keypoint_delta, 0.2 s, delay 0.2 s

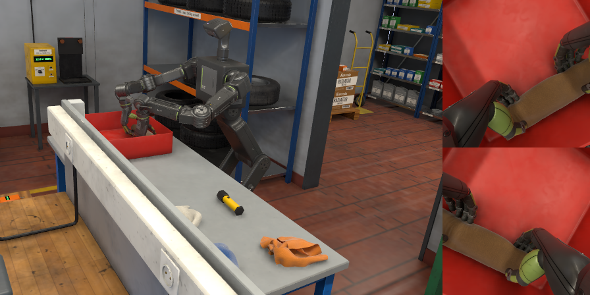R -385 777 2228, 70 67 25, -57 73 -37, 47, tips 15 16 124, 21 78 126, 4 77 125, -12 78 122, -27 80 110. L -303 776 2105, 52 67 54, 57 -74 36, 47, tips 15 -16 124, 21 -78 125, 4 -78 125, -13 -78 122, -28 -80 110. Base. Camera 1670, 3 36 93, 100 -8 0

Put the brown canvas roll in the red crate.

R503503503500498499507494504t500500500i500500500m500499500r500500500l500500500 L503503502500499499507494503t500500500i500500500m501501500r500500500l500500500 B500500500
